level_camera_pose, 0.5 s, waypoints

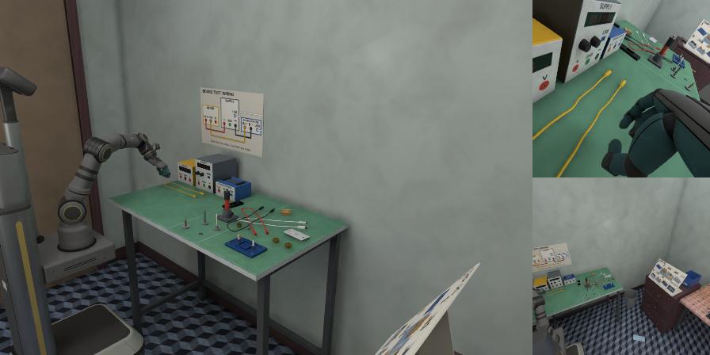R -488 583 1813, 18 96 21, 74 1 -67, 9, tips 14 24 90, 15 55 91, 5 37 63. Base. Camera 649, 1 30 95, 100 -2 0
R378646703518596521574501433009t500500500i500500500m500500500 B500500500

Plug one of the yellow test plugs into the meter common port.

R374655727520596522574500433010m500500501
